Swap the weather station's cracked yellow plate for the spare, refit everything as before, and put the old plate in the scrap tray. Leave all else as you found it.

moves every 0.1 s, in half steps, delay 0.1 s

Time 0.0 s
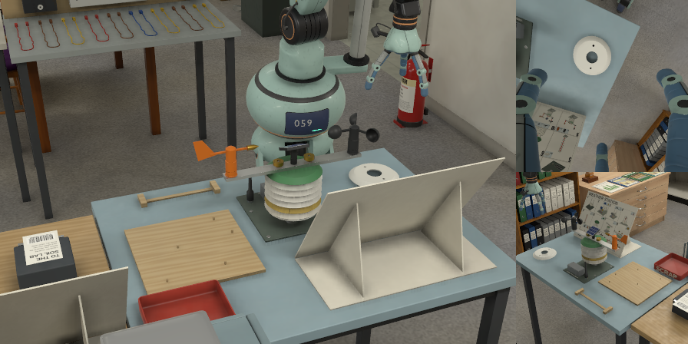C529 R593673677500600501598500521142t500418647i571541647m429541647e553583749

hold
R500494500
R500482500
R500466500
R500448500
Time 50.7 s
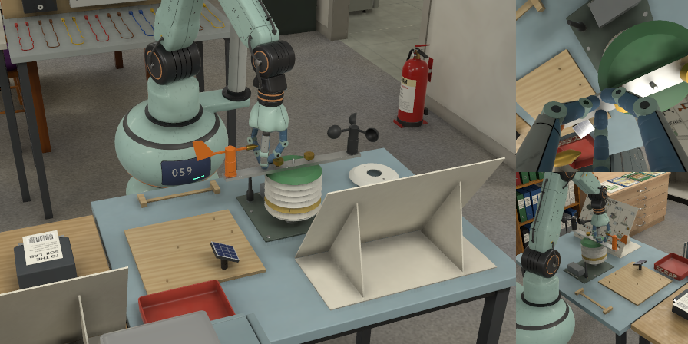C529 R506697614494600498578504438013t500488646i516494645m487506647e466583670

R545504467i497514503
R551506490i502514504m501500500
R549502505i501508502
R539498520i501502501
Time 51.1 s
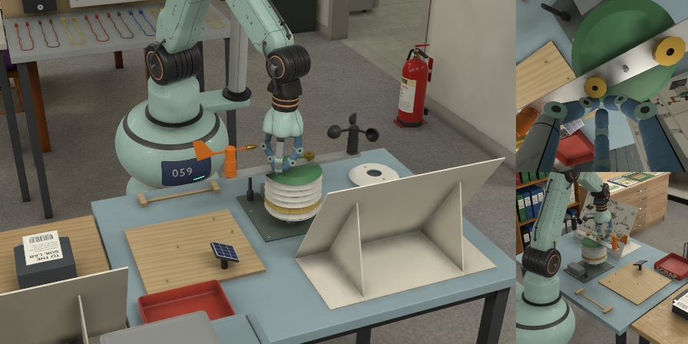C529 R515697609493600498578504438009t500488646i510507646m489506647e471587665

R531498535t500499501i500499500
R519490545t500496502
R503482549t500495503
R488494547t500498501i500499500
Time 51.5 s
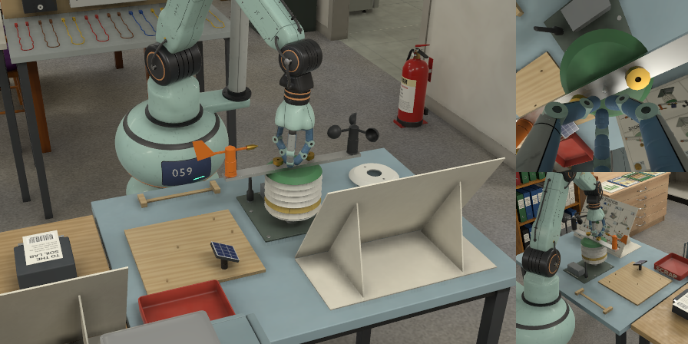C529 R521696616493600497578504438009t500488646i511507647m489506647e473587668

R474514541
R460516526
R452506507
R446504494m495499502
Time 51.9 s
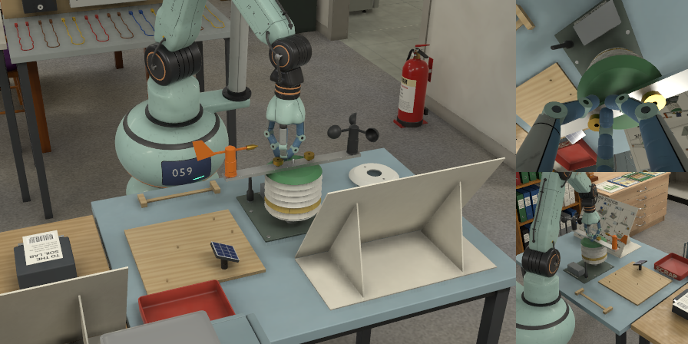C529 R515697623494600497578503438008t500487647i511506647m498509644e468583673

R448504484m488498505
R468504484m489501505
Rm496499501
Rm500500499
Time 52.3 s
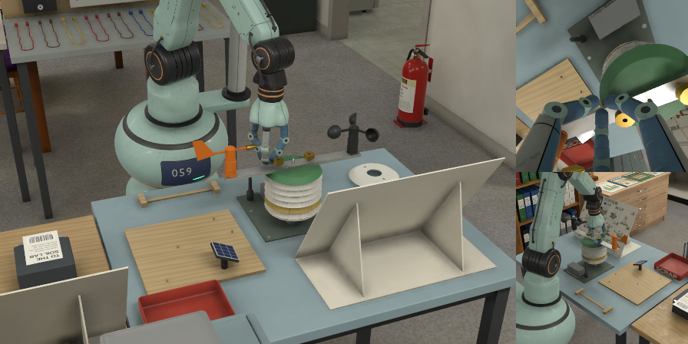C529 R506697621494600498578503438010t500487647i511506647m488506648e464581674

Rm502500499
R500498500t500495500i505503500m497503500
R500490500t500487500i511507500m489507500
R502478499
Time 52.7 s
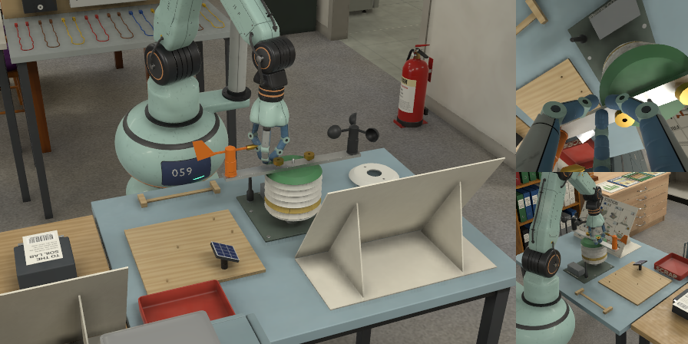C529 R506697621494600498578503438014t500485647i513507647m487507647e464581674

R507462494499506498500
R513452488499514498500
R520466482502532493500
R527492478503548489500
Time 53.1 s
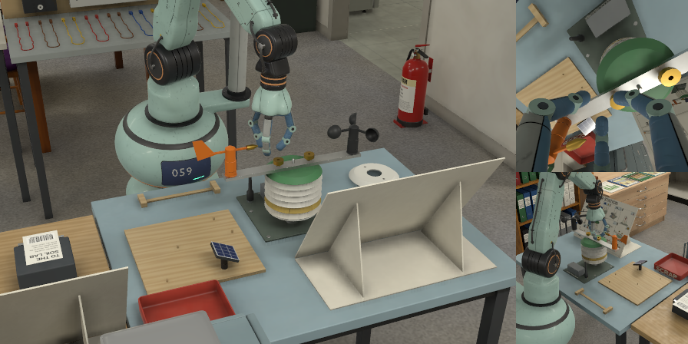C529 R509688619495600498573502432035t500474647i522513647m478513647e462580676

R523524479502542491500
R517544485501524496500
R510540493501510498500
R504528499
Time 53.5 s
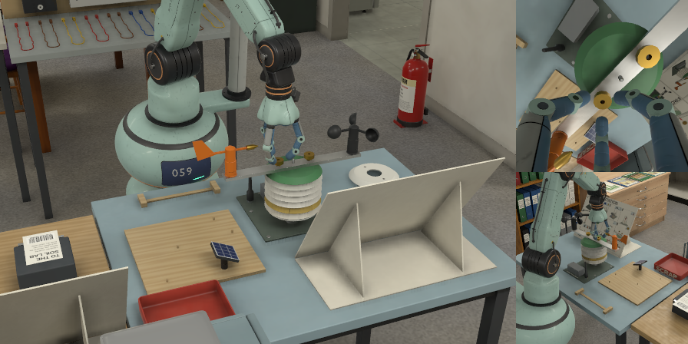C529 R513694616500600500553500415035t500474647i522513647m478513647e466583671

R498514501
hold
hold
hold
Rt500512500i490494500m510494500
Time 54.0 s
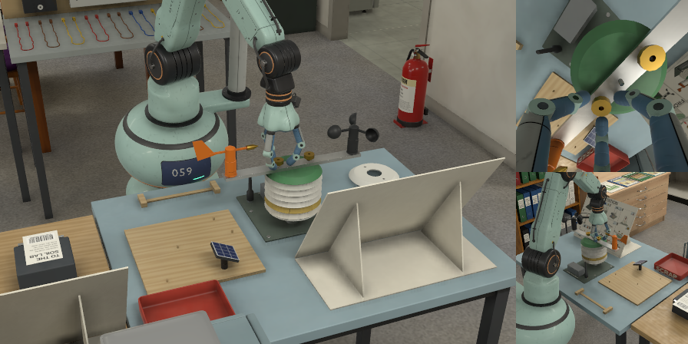C529 R513697616500600500553500415035t500474647i522513647m478513647e467584670

Rt500504499i496497499m504498499
Rt500505500i496497500m503498500
Rt500501499i495497499m505497500
Rt500501500i496497500m504498501
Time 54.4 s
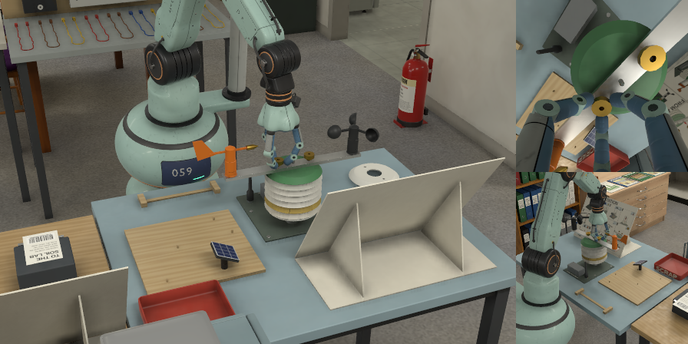C529 R513697616500600500553500415024t500479647i517510647m482510646e467584670

Ri499500500m505498500
Rt500505498i496498498m503499498
Rt500508497i492496496m507496496
Rt500508497i491495495m507496495
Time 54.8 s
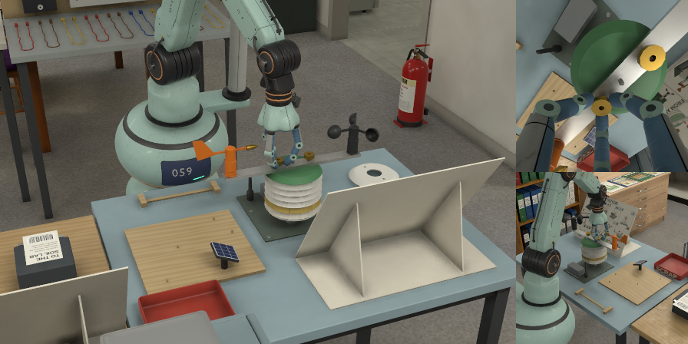C529 R513697616500600500553500415022t500480647i516509647m484509647e467584670

hold
R502500499498482501500
R502500499498450501500
R500498500500432500500
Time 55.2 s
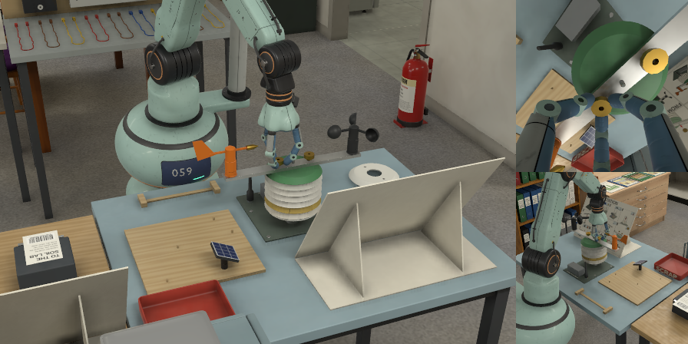C529 R513697616500600500562500421020t500481647i515509646m484508646e467584670

R499496498500428500500
R500494500500436500500t500508496i491494495m509496496
R500490500500452500500t500509496i489493494m510495495
R500484500500470500500
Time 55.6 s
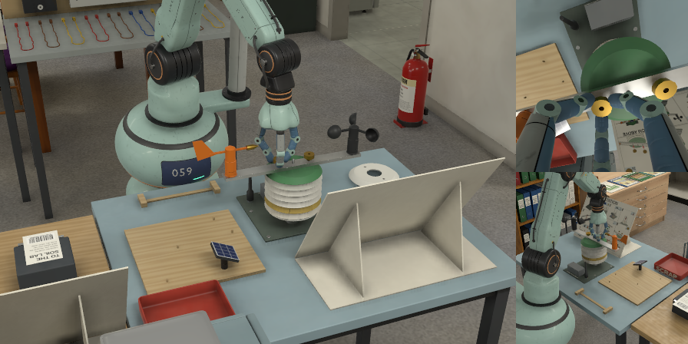C529 R513696616501600500592500460020t500481646i515509646m485509646e467584670

R500474500
R494464516500500500500
R482456547501508502500
R461468574500512500500
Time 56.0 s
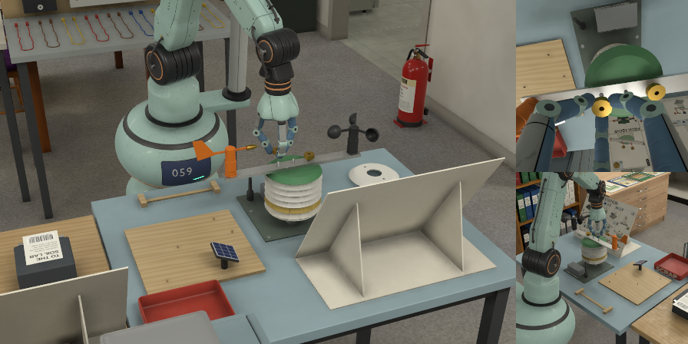C529 R512689618501600500595500467020t500481646i515509646m485509646e464582673

R435506587500514500500
R414540576501516502500
R401562547501514502500
R396574513502514499500
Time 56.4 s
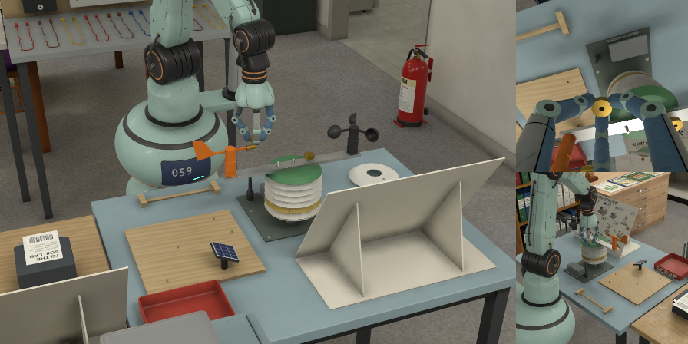C529 R497693635500600499591500458020t500481646i515509646m485509646e454576686

R394576484502512499500
R395574461501512502500
R398568442499510502500
R404560425499508502500
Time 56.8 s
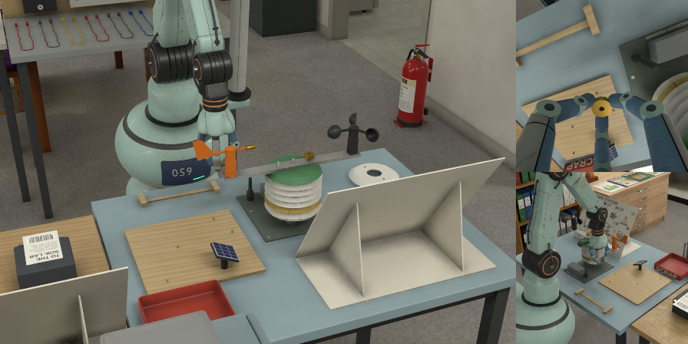C529 R474709630501600501586499449020t500481646i515509646m485509646e453577682

R407554414499508502500
R413548404499510502500
R417544397499508502500
R424542393499508502500
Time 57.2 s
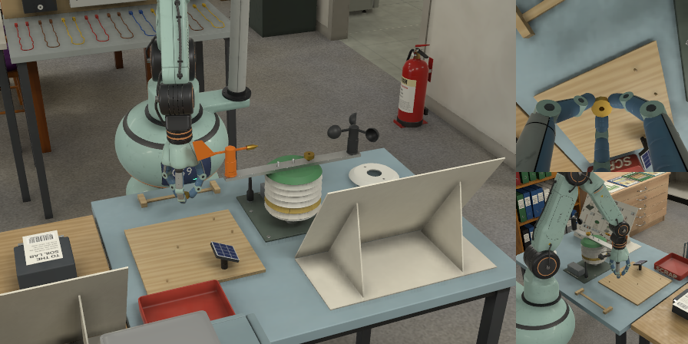C529 R455720611501600501583499444020t500481646i515509646m485509646e452585662

R432544391499508502500
R446548405499508502500
R464554433497506503500
R483550461496504501500
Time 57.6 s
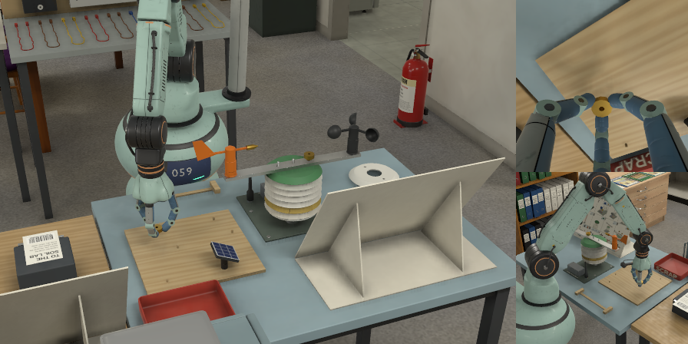C529 R441731590500600501579500439020t500481646i515509646m485509646e447597644

R495536483
R501520496
hold
hold
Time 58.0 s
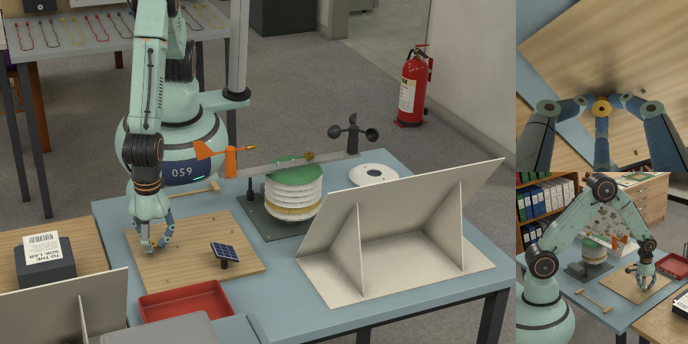C529 R440737587500600500578500438020t500481646i515509646m485509646e445603637

R500500500
hold
Rt500504498i494496497m505498498
Rt500499500i499500500m501500500
Rt500498500i502501500m498501500
Rt500496500i504502500m496502500
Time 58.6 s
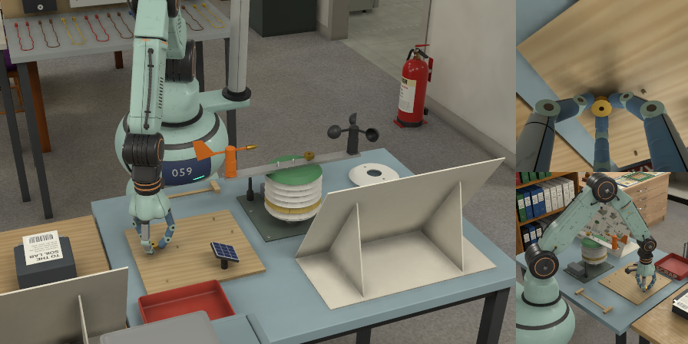C529 R440737587500600500578500438022t500480647i516509647m484509646e445603637

Rt500494500i506504500m494503500
Rt500495500i506503500m495503500
Rt500498500i504502500
hold
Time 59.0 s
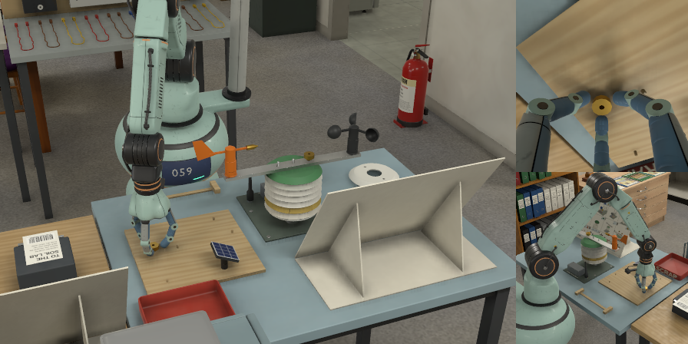C529 R440737587500600500578500438034t500474647i522513647m479512646e445603637

R500492500
R500480500
R504462507500498500500
R512440521500494500500
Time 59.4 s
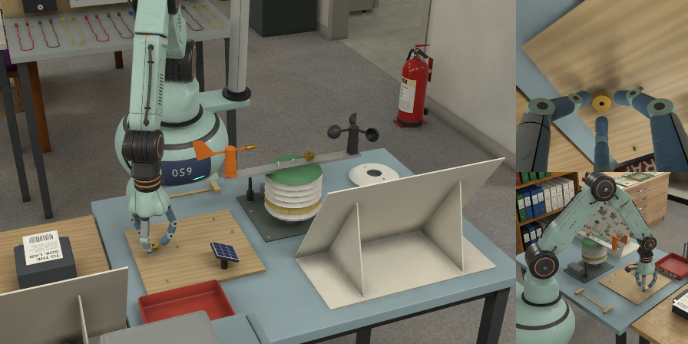C529 R440734587500600500579500438035t500475647i523513647m478512646e445602638

R527428544500488500500
R543430571500486500500
R557436586502486501500
R566442587502484501500
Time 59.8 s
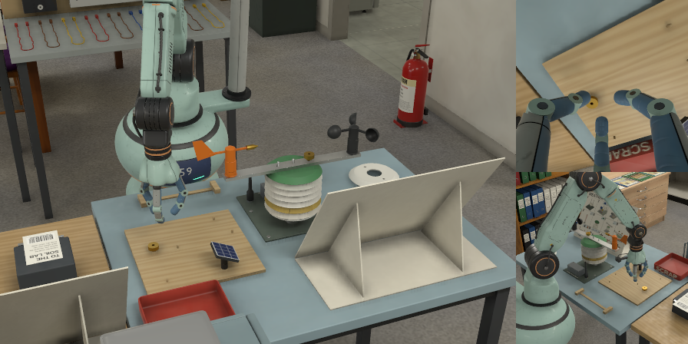C529 R447719599500600499584499445035t500475647i523513647m478513646e448590652

R574444585502484499500
R579446582502484499500
R588446575502484499500
R593446565501482498500
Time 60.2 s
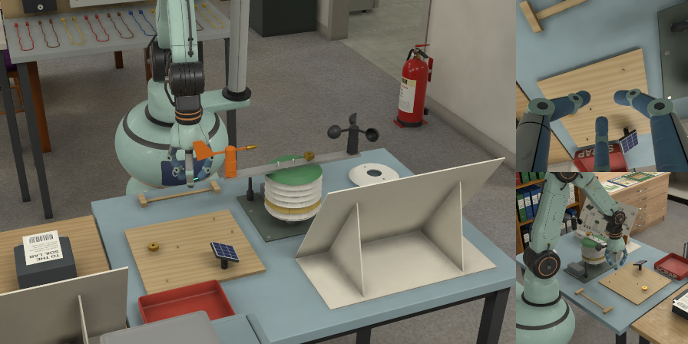C529 R464707618499600499590500456035t500475647i523513647m478513646e452580673

R600446553503482497500
R608446544504482499500
R613448530502480499500
R617452517501480498500
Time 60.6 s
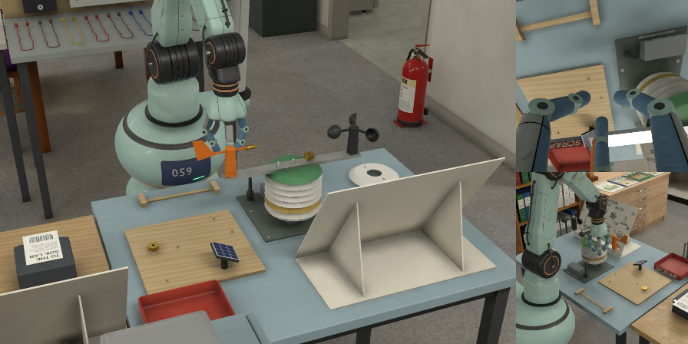C529 R486695629499600499595501468035t500475647i523513647m478513646e452576686

R619460504503482497500
R624466492503482497500
R627478479501480498500
R624492469499478498500
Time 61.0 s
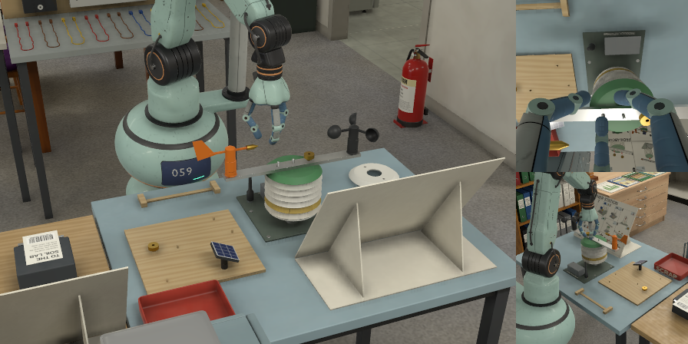C529 R511686629499600500598501482035t500475647i523513647m478513646e457577683

R607516468499480498500
R577544472501482498500
R545552481501488498500
R519544493
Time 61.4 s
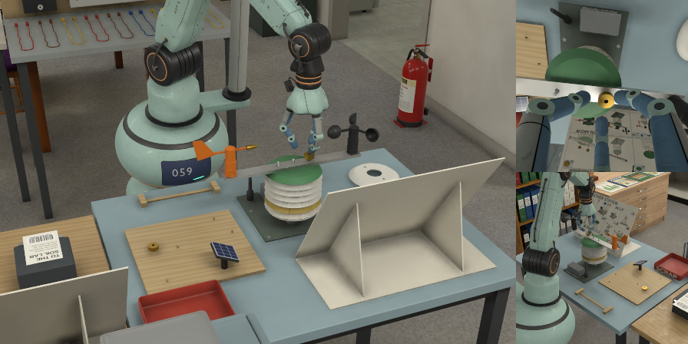C529 R531692623499600500600501496035t500475647i523513647m478513646e472584672

R504528499
hold
R500504500
hold
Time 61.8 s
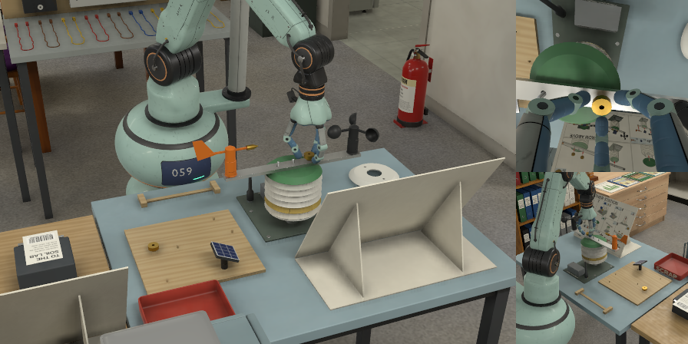C529 R532696623500600500600500497035t500475647i523513647m478513646e475587669

hold
Rt500511500i490494500m510495500
hold
Rt500505500i495497500m505497500
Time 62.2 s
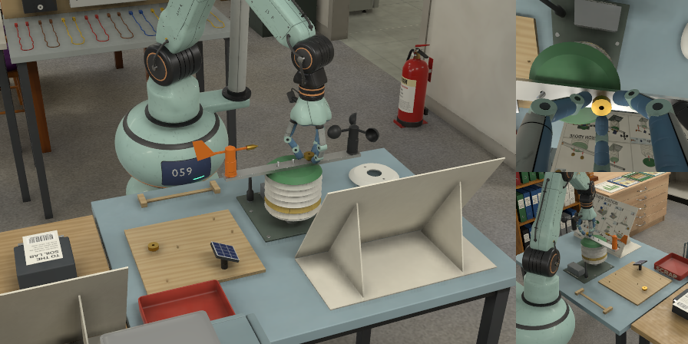C529 R532697623500600500600500497026t500480647i519511647m481511647e475587669

Rt500502498i497498497m502499498
R502500499t500505496i493496495m505497496
Rt500507496i492495495m507496496
R500500500500482500500t500509497i491495496m508495497
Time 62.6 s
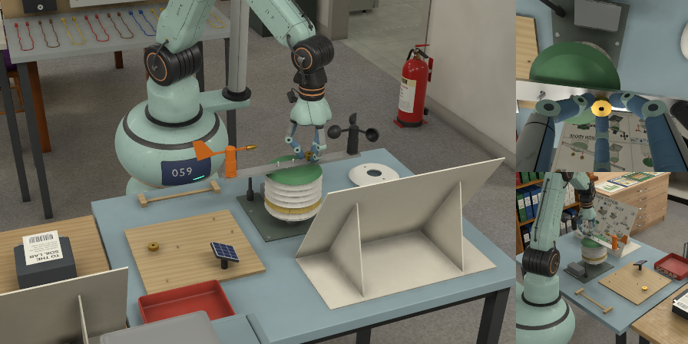C529 R532697623500600500600500497021t500481646i516509646m485509645e475587669

R500500500498450501500
R502498499498430501500t500507498i493495497m505496498
R502496499500426500500t500507497i492494497m506495497
R500494500500438500500t500509496i491494496m507495496
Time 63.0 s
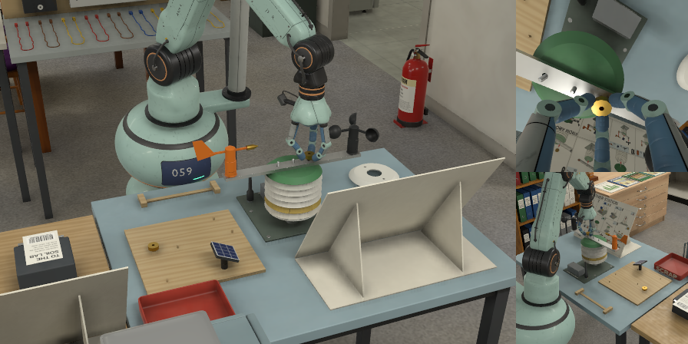C529 R532696623500600500594500535020t500481647i516509646m485509646e475587669

R500490500500452500500i490494495
R500484500500470500500
R500474500t500507497i492495496m506495497
R484464502500500500500t500506497i494496497m504496497
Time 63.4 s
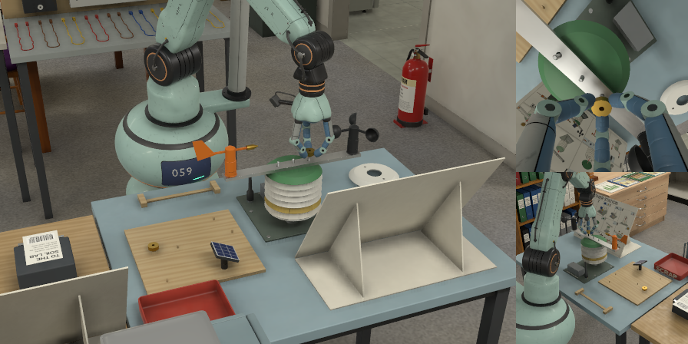C529 R532694623500600500578500562020t500482647i516509646m485509646e475586670

R455456509500506500500
R421466516501510502500
R393488520501510502500i494495497m506496497
R381512519500510500500
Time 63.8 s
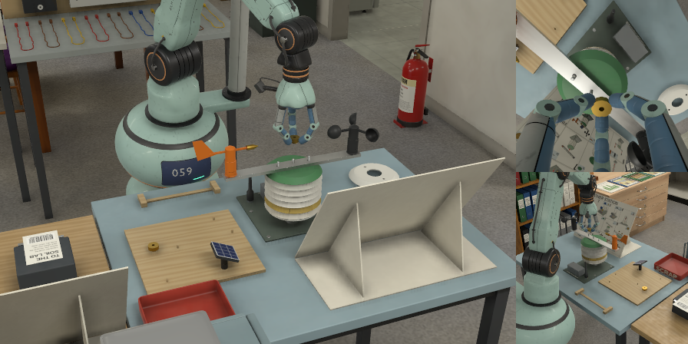C529 R520686625500600500581500559021t500482646i516510646m484509645e466581676

R378530516500512500500t500507497i493494496
R382542509501512502500t500508497i492493496m508495497
R385552499501512502500t500509496i491493495m508494496
R391560489499512502500
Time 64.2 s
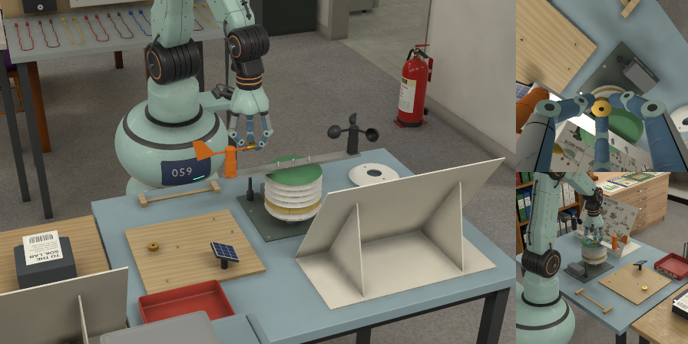C529 R494693628501600500586499552020t500482646i516509646m485509646e455577683

R392566479499512502500
R396568469501512504500
R399570460501512502500
R404570454499512502500
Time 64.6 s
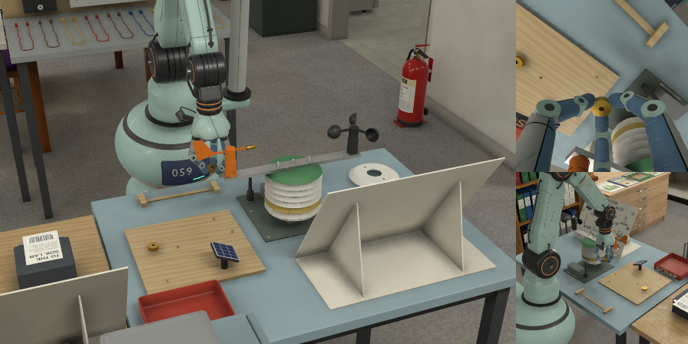C529 R471707622501600501590499544020t500482646i516509646m485509646e454578678

R405570452499512502500
R411572448499510502500
R415574449499510502500
R432572459499508502500
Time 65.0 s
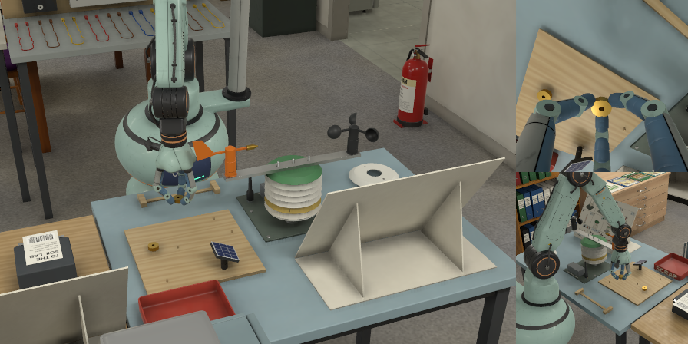C529 R451723612501600501593499536020t500482646i516509646m485509646e451585660

R457566475499506502500
R480552487499504502500
R495536495
R499520498t500508497i493494497m505495497
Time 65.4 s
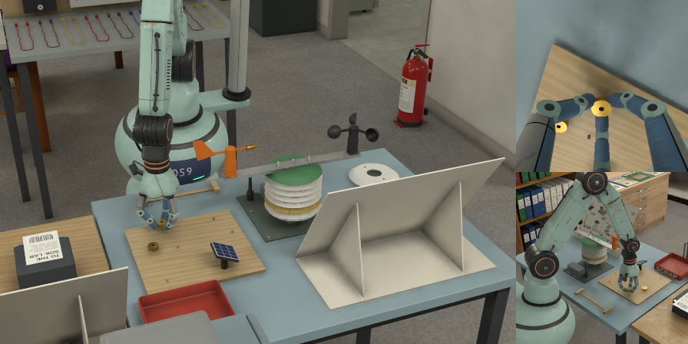C529 R443736607500600501595500532020t500482646i516509646m485509646e447595646

R500508500498500501500t500507497i495495497m504496498
hold
hold
hold
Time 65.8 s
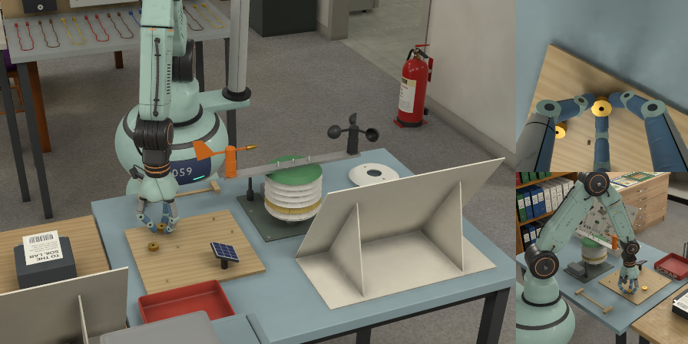C529 R443737607500600500595500532021t500481646i516509646m485509646e447596644

Rt500503499i497497499m502498499
Rt500499500i500500501m501500500
Rt500498500i502501500m498501500
R500498500t500496500i503502500m496502500
R500486500t500490500i509505499m490505500
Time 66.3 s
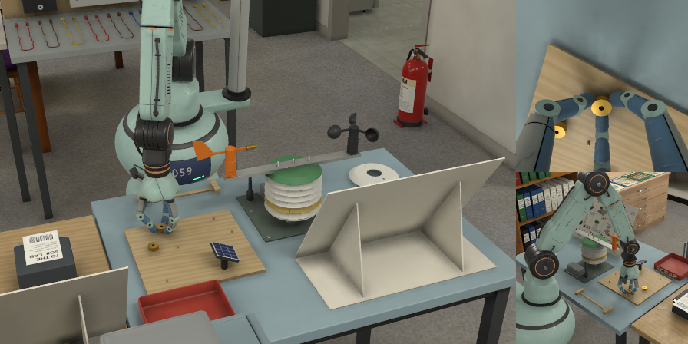C529 R443737607500600500595500532023t500480647i518510647m484509646e447596644

R500470500t500478500i519511500m481511501
R504444505500502500500t500470500i527516500m473516501
R512422511500506500500t500465499i532519500m467519500
R527410530500508500500t500463500i534520500m465520500
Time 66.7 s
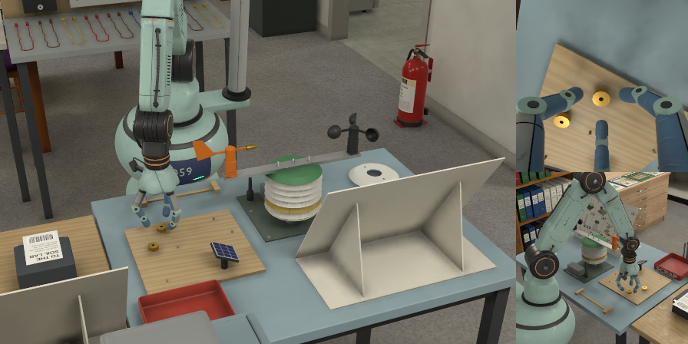C529 R443730607500600500595500531062t500459647i534519647m467519647e447592650

R545408550502510499500i527516499m472516499
R561414562502512499500i517510499
R574424564502512499500t500492499m493504499
R584434563502512499500
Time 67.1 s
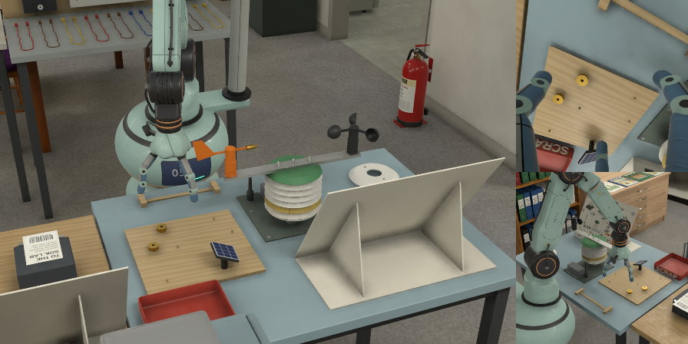C529 R452711617500600499597501524142t500423647i569540647m431540647e450580671

R592442559501514498500
R602448550501516498500
R611452541503516497500
R615462526503516497500
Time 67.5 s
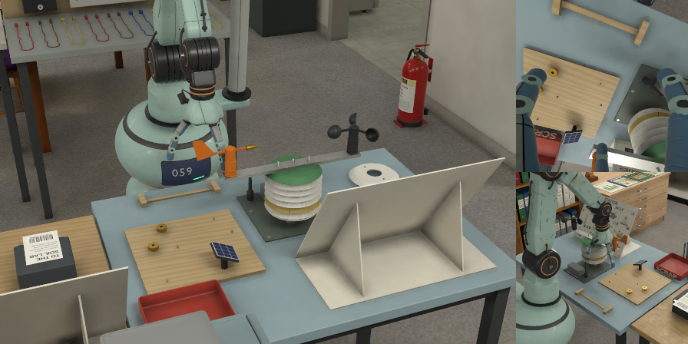C529 R472697629499600499599501513142t500418646i571541647m429541647e450575689

R619468510501516498500
R620476491501516498500
R621486474503516497500
R617498457503516497500
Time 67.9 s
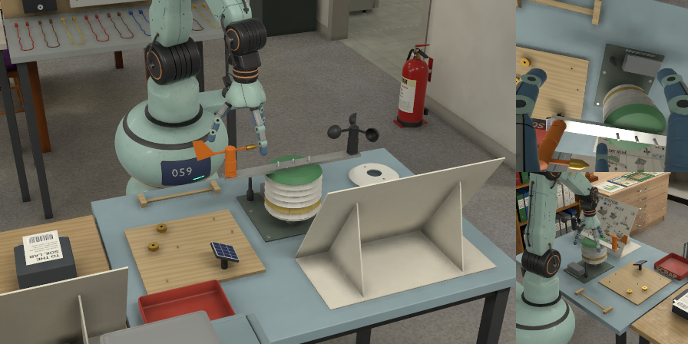C529 R497690632499600499600501501142t500418646i571541647m429541647e453576687

R611510444501518498500
R583536447499516498500
R555558459499512498500
R527560478499508496500
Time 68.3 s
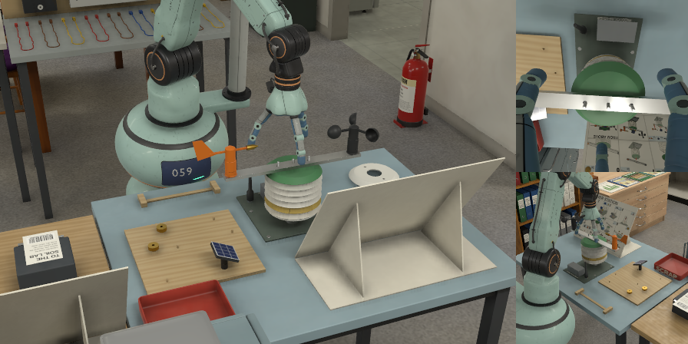C529 R519692622499600500599501488142t500418646i571541647m429541647e467583673

R510556491
R501544498
R500532500
R500518500
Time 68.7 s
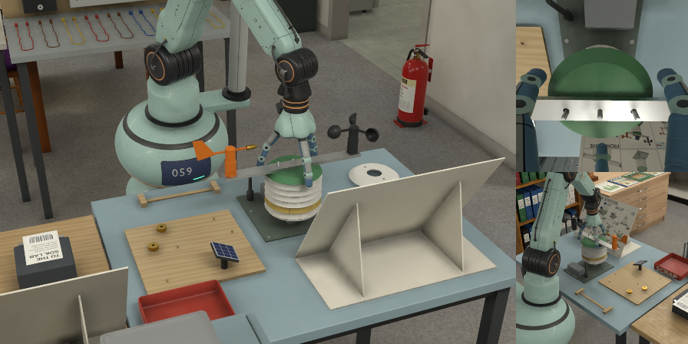C529 R523704619500600500599500485142t500418646i571541647m429541647e474587667

hold
hold
hold
Rt500513500i489494500m510494500
hold
